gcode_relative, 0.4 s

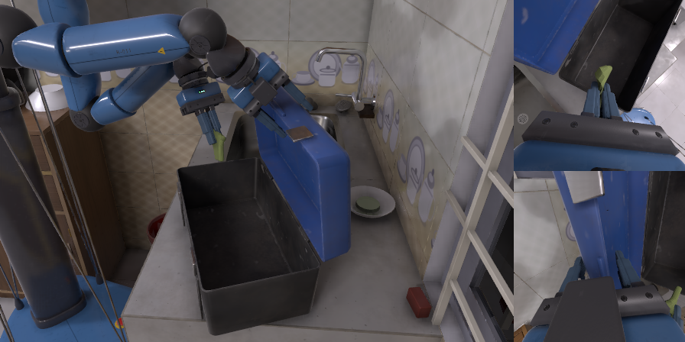R 611 407 315, 29 63 -72, -30 -65 -70, 58. L 390 380 196, 54 -2 -84, -11 -99 -5, 8. Camera 1089 -86 616, -65 55 -52, 65 76 0

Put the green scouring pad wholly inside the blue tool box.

T1 G91 G1 X0.3 Y1.3 Z-0.7 A0.0 B0.0 C0.0 S58.0
T2 G91 G1 X38.5 Y-30.4 Z-7.6 A-2.4 B-2.6 C-9.4 S5.5
